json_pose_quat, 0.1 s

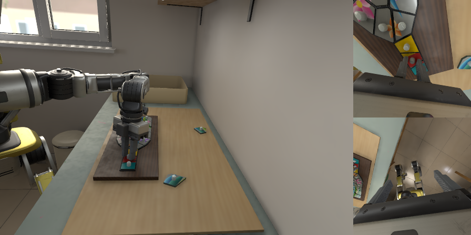R 320 -118 331, 0 0 -100, 0 -100 0, 110. L 359 304 44, 2 -12 -99, 98 20 0, 22. Base. Camera 856 -6 431, -63 67 -39, 70 71 7
{"right": {"position": [0.320, -0.118, 0.331], "rotation": [0.000, -1.000, 0.000, 0.000], "gripper": 0.110}, "left": {"position": [0.359, 0.304, 0.044], "rotation": [0.048, 0.631, 0.773, -0.039], "gripper": 0.022}, "base": [0.000, 0.000, 0.000]}

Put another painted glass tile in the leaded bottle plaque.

{"left": {"position": [0.359, 0.304, 0.051], "rotation": [0.047, 0.631, 0.773, -0.038]}}
